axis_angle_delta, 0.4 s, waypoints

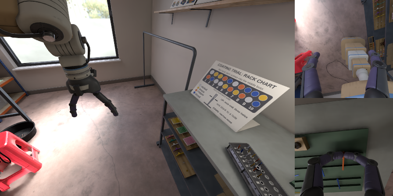R 35 -813 837, 0 0 -100, -99 -13 0, 0, tips 0 -9 129, 0 8 130. L 400 177 1058, 0 0 -100, 0 -100 0, 126, tips 0 75 146, 0 -74 147. Base. Head -2 36. Camera 111 -6 1334, 81 -2 -59, -3 -100 0

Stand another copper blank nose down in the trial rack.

right position: 0.9 1.8 2.1; rotation: 0.22 -0.17 -0.96 9.3; gripper: 0.1; thumb: 0.0 0.4 -0.2; index: 0.0 -0.7 -0.4
left position: -0.1 0.0 0.0; rotation: -0.77 -0.64 0.05 0.1
base: 0.0 0.0 0.0
